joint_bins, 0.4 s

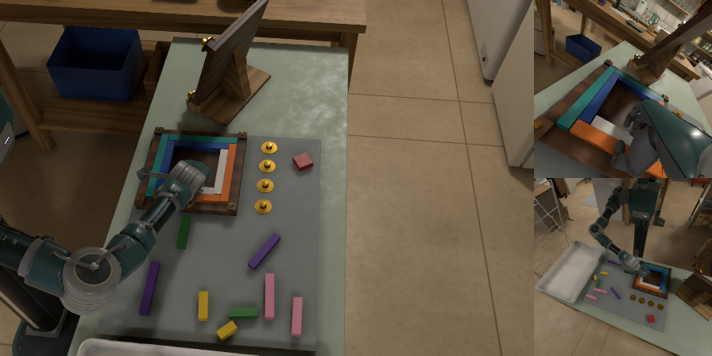R joints 69 14 -97 84 94 -44 -25, 437 170 38, -14 0 -99, 0 100 0, 14, tips 18 27 107, 17 67 108, 6 43 74, -10 41 64, -22 40 56. Torso joints 732. Base. Camera 736 -572 1144, -7 59 -81, 99 11 -1

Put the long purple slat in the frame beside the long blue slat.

129 128 128 129 128 127 129 45 127 126 128 128 129 128 128 128 128 128 127 129 129 127 130 128 128 128 128
